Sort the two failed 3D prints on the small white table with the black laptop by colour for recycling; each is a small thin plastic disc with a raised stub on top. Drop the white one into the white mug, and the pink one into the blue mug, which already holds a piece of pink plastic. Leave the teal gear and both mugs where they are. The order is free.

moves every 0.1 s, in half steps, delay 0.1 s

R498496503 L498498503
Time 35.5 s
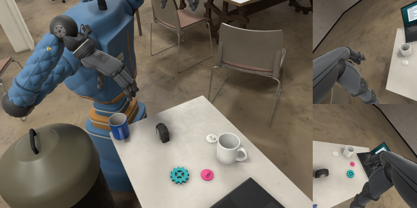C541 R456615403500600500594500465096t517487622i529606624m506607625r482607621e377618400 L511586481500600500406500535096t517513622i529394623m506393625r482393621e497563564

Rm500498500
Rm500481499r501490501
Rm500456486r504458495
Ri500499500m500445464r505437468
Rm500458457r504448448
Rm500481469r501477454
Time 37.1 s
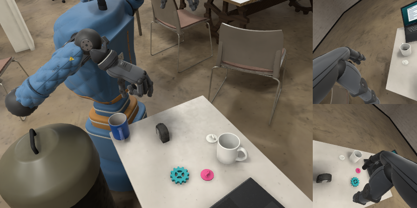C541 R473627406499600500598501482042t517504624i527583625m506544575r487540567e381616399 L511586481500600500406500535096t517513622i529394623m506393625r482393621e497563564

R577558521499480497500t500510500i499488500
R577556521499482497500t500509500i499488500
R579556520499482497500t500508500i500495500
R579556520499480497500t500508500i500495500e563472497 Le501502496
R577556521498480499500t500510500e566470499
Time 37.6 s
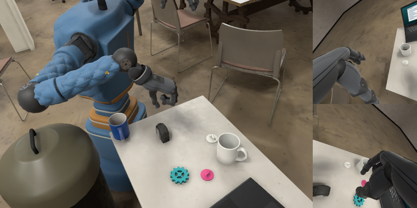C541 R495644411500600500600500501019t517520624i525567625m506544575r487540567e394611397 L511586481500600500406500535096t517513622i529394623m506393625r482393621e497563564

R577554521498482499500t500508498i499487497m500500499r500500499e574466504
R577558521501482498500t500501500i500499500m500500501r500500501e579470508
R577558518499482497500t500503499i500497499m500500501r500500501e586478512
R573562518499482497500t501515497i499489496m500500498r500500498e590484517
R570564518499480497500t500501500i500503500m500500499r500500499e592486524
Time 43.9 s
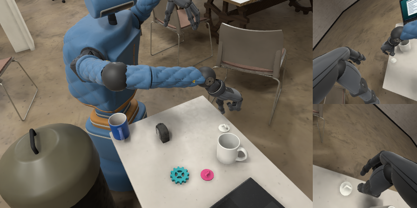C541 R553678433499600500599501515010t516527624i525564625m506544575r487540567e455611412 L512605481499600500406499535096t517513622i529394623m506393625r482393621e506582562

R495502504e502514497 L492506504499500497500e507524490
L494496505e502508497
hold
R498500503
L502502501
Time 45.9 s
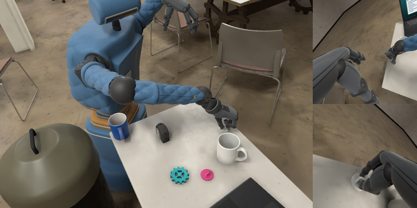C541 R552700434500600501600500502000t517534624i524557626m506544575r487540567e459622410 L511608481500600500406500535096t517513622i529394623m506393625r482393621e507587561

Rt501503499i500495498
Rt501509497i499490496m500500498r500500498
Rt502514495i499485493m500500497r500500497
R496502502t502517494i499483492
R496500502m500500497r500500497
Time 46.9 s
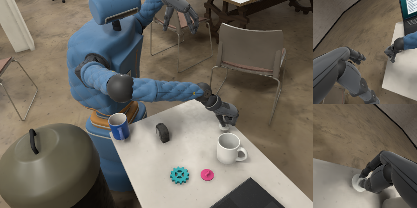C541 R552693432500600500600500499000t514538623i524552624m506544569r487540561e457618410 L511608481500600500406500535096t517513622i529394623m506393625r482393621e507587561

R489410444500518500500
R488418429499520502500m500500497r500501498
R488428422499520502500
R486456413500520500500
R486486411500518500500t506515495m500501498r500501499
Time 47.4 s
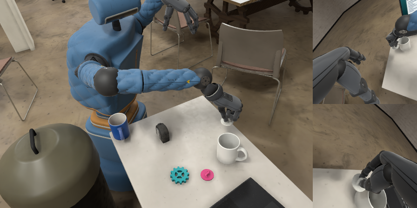C541 R549671415500600500598500480000t514538623i524552624m506544565r487541558e448611408 L511608481500600500406500535096t517513622i529394623m506393625r482393621e507587561

R486506421497518501500
R490510443497518501500
R493506471498512499500
hold
R499496502500502500500
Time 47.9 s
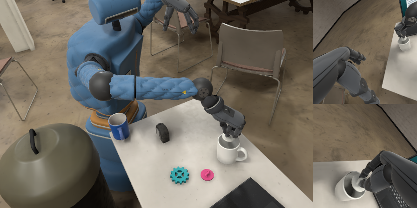C541 R547671397500600500594500465000t515538623i524552624m506545563r487542557e445613406 L511608481500600500406500535096t517513622i529394623m506393625r482393621e507587561

hold
hold
hold
hold
R499508504
R501520506500498500500t505512496i499489495r500501500
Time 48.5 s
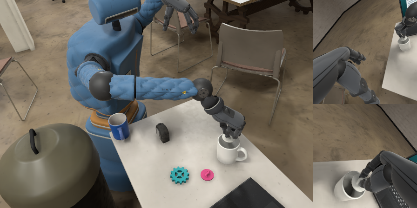C541 R547671396500600500593500464000t515538623i524552624m506545563r487542557e445613406 L511608481500600500406500535096t517513622i529394623m506393625r482393621e507587561

R499526504t502504499i500496499r500501500
R498524503t500499500i500501500r500499500e508520496
R498518503t500498500i500501500r500499500
R498512503t500498500i500501500
Rt500498500i500502500
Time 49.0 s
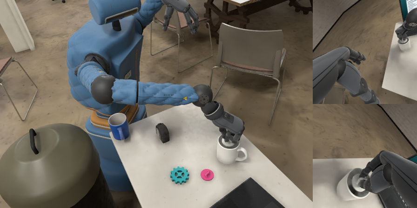C541 R547678397500600500594500465000t514536623i524554625m506545563r487542557e446616405 L511608481500600500406500535096t517513622i529394623m506393625r482393621e507587561

R499500502t501495500i501507500m500500502r500500502
Rt502490500i501512499m500499506r500499505
Rt502493500i501510500m500498507r500499505
Rt501497500i500505500m500499507r500499506
Rm500500506r500499505
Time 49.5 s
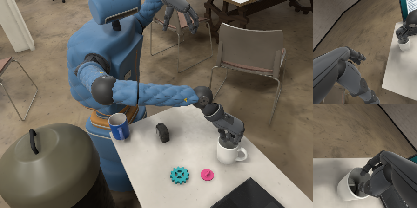C541 R547679397500600500594500465010t516528623i525564624m506544568r487541561e447616405 L511608481500600500406500535096t517513622i529394623m506393625r482393621e507587561

R498496503r500500504
R498492503
R496472502r500500501
R491450496t501500500m500500501
R470446477498510499500
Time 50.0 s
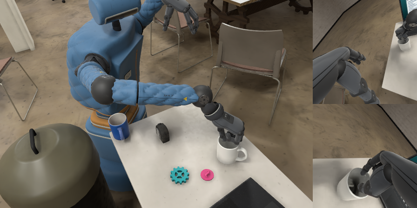C541 R547677397500600500594500465010t516528623i525565625m506543574r487540566e446615405 L511608481500600500406500535096t517513622i529394623m506393625r482393621e507587561

R446458459498520499500
R432494447500524500500
R432530444500524500500
R439556451499522502500
R451564462499522502500
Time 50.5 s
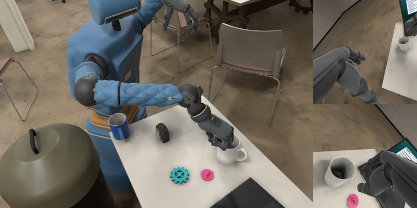C541 R533673385501600499587499450010t517528623i525565625m506543575r487540566e433614401 L511608481500600500406500535096t517513622i529394623m506393625r482393621e507587561

R463558473500516500500
R474542482500508500500
R484520492500504500500
R494504501
hold
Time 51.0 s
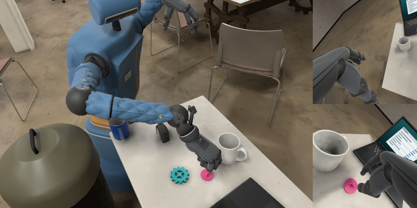C541 R524686377500600500580500440010t517528623i525565625m506543575r487540566e428619398 L511608481500600500406500535096t517513622i529394623m506393625r482393621e507587561

hold
R499514502
R499530502
R499538502500502500500
R499536502
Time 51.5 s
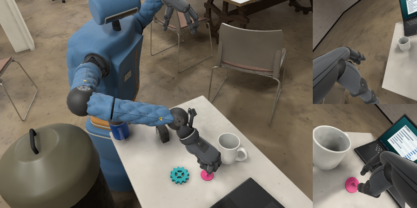C541 R524690377500600500580500440010t517528623i525565625m506543575r487540566e428620397 L511608481500600500406500535096t517513622i529394623m506393625r482393621e507587561

R498532503
R498524503500500500500t500502500i500498500
R498518503t500504500i500496500
R499512502
Rt500504500i500496500
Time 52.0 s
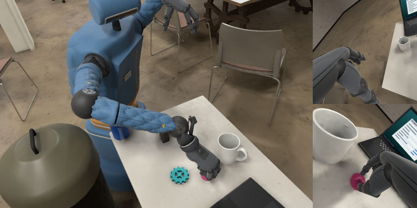C541 R524699378500600500579500439007t517529623i525563625m506543575r487540566e431622397 L511608481500600500406500535096t517513622i529394623m506393625r482393621e507587561

Rt500504500i500496500
Ri500496500
Rt500504500i500495500
Rt499500500i500499500
Rt500506498i499494498m500500499r500500499
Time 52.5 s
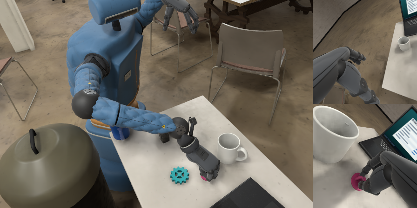C541 R524700378500600500579500439001t517534624i525558625m506543575r487540566e431623397 L511608481500600500406500535096t517513622i529394623m506393625r482393621e507587561

Rt501512496i499489495m500500497r500500497
Rt502515495i499486494
R498494503m500500497r500500497
R498480503t504513496i499488495m500500497r500500497e500500500
R495460504500498500500m500500497r500500497e493494500
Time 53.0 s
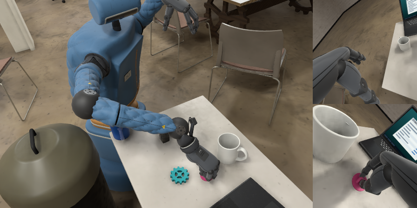C541 R524700378500600500579500439000t515537622i524555624m506544572r487540563e431623397 L511608481500600500406500535096t517513622i529394623m506393625r482393621e507587561

R483438515502486501500m500500497r500500497e472494495
R468426526503472502500t505512496m500500497r500500497e451492494
R445432538506466502500e429502491
R429440551508464503500m500500497r500501498e417516490
R420446557508464503500e416532492
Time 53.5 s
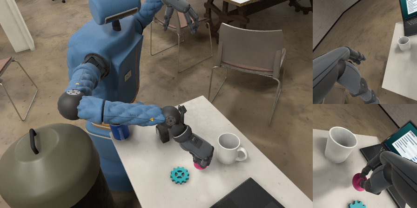C541 R517685383499600502588502453000t515538622i524554624m506544567r487540559e418622395 L511608481500600500406500535096t517513622i529394623m506393625r482393621e507587561

R418452560508464503500
R416456559509464501500t506512496m500501498r500501499
R415456561509464501500
R415460561509464501500
R414464563509464501500
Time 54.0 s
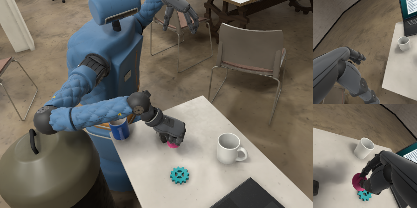C541 R495673398497600508599504486000t515538622i524555624m506544564r487542557e395636395 L511608481500600500406500535096t517513622i529394623m506393625r482393621e507587561

R413472564509464501500
R410480565509464501500e465564515
R410488565509466501500e468564519
R410494565510466500500e473566523
R498500499500500500500
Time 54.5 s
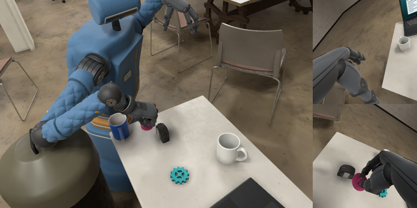C541 R472666415494599512598503518000t515538622i524555624m506545564r487542557e384654398 L511608481500600500406500535096t517513622i529394623m506393625r482393621e507587561

hold
R497498501502500501500 L497498501
hold
hold
hold
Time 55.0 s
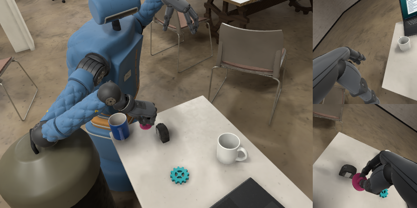C541 R472666415494599512598504518000t515538622i524555624m506545564r487542557e385654398 L511608481500600500406500535096t517513622i529394623m506393625r482393621e507587561

R499488502t507513496r500501499
R499482502
R499480502
R498486503
hold
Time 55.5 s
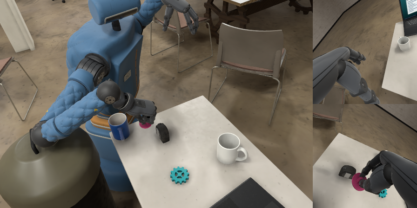C541 R472664415494599513598504518000t516538623i524555624m506545564r486543556e385653398 L511608481500600500406500535096t517513622i529394623m506393625r482393621e507587561

hold
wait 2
L498496503
L498492503
Re497488501 L497486505e497492498
R499498502e493482503 L495482504e496486499
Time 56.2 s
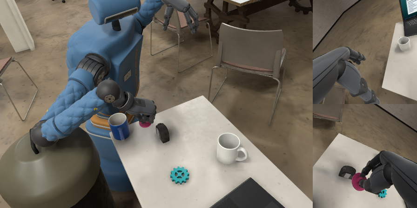C541 R472663415494599513598504518000t516538623i524555624m506545564r486543556e385653398 L511607481500600500406500534096t517513622i529394623m506393625r482393621e507587561

Re492480504 L495478504e496484499
Re491478503 L498478503e494484498
Re491476503 L501474503e493480500
Re491472503 L501470503e491476499
Re488468504 L498464503e490472500
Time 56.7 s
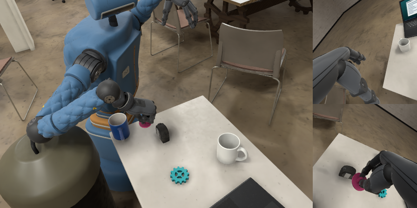C541 R472664415493599513598504518000t516538623i524555624m506545564r486543556e383648399 L510602481500600500406500535096t517513622i529394623m506393625r482393621e505581562

R498500503e487464505 L498462503e490470500
Re487460505 L498460503e490466500
Re488458504 L499460504e488464499
Re488456504 L499458504e487464501
Re491454503 L499456502e487464498
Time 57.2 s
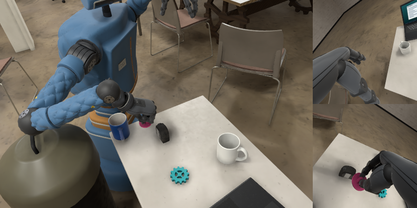C541 R472664415494599513598504518000t516538623i524555624m506545564r486543556e379639401 L510591481500600500406500534096t517513622i529394623m506393625r482393621e501571562

Re491448503 L499454502e487462498
Re492444502 L498456503e486460500
Re493446500 L499456504e486462500
Re496448499 L501454503e485464497
Re497446501 L499454502e486464495
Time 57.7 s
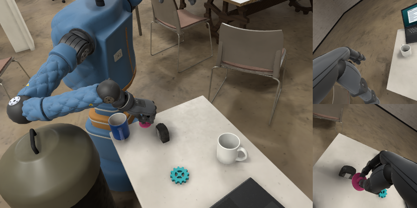C541 R472664415493599513598504518000t516538623i524555624m506545564r486543556e376625401 L510579481500600500406500534096t517513622i529394623m506393625r482393621e497560563

Re498440499 L498456503e489464498
Re502432497 L498458503e491464499
R498496503e505424496 L501462503e491462499
Re509420497 L501464503e491464499
Re512426496 L499466504e491468499
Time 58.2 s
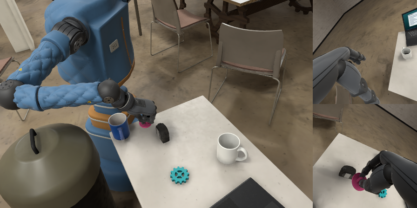C541 R472664415493599513598504518000t517537623i524555624m506545564r486543556e375608401 L510568481500600500406500535096t517513622i529394623m506393625r482393621e494549563

Re514434497 L499468504e492474497
Re516442498 L501472503e493478496
R498494503e516450498 L501474503e495480497
R496494502e513458499 L498478503e495484497
Re513468499 L498482503e495488497
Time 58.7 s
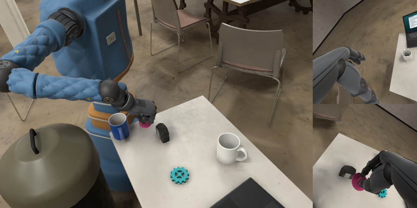C541 R472664415494599513598504518000t517537623i524555624m506545564r486543556e379592400 L511560481500600500406500534096t517513622i529394623m506393625r482393621e492542563

L499488504e497492498
L499492504e498496496
R498494503
hold
L498496503
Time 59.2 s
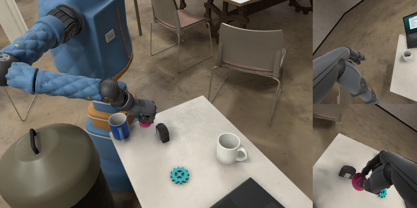C541 R472664415494599513598504518000t517537623i524555624m506545564r486543556e380587400 L511558481500600500406500535096t517513622i529394623m506393625r482393621e491539563

hold
hold
R485498512501492498500
R470502523501484498500
R452504535501480498500e443580517
R439506543502480497500e430610532
